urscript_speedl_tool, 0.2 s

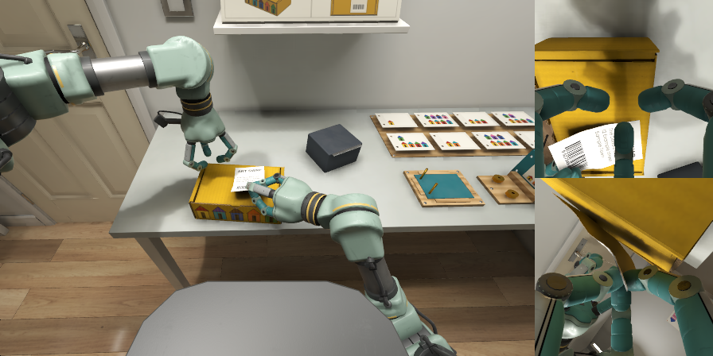R -32 427 361, -75 33 58, -57 13 -81, 0, tips 0 -8 142, 5 3 142, -6 1 141. L -139 418 443, 0 100 2, -43 -2 90, 28, tips 0 22 132, 19 -11 132, -19 -11 132. Base. Head 0 47. Camera 530, 0 73 68, 100 0 0

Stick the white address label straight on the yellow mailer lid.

speedl(in_tool([0.000, 0.000, 0.000, 0.00, 0.00, 0.00]), a=5) # right
rq_move(242) # right
set_thumb([0.000, 0.000, 0.000]) # right
set_index([0.000, 0.000, 0.000]) # right
set_middle([0.000, 0.000, 0.000]) # right
speedl(in_tool([0.000, 0.000, 0.000, 0.00, 0.00, 0.00]), a=5) # left
rq_move(204) # left
set_thumb([0.000, 0.000, 0.000]) # left
set_index([0.000, 0.000, 0.000]) # left
set_middle([0.000, 0.000, 0.000]) # left
set_base([0.000, 0.000, 0.00])
set_head([0.00, 0.00])
